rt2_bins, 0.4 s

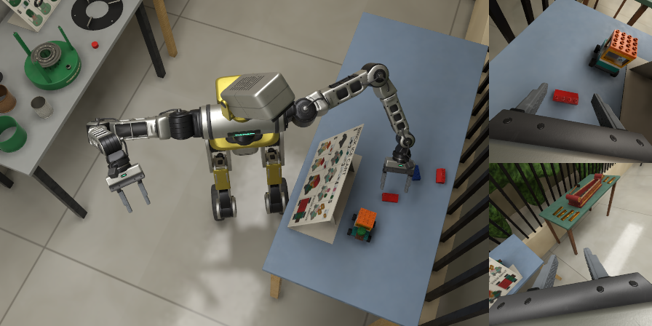R 374 -356 490, 77 28 -57, 34 -94 0, 50. L 255 581 85, 67 -18 -72, -25 -97 1, 84. Base. Camera 924 -5 1914, -42 0 -91, 9 100 -4

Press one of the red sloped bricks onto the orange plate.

0 128 128 128 128 128 128 139 127 129 111 128 130 130 61 128 128 128
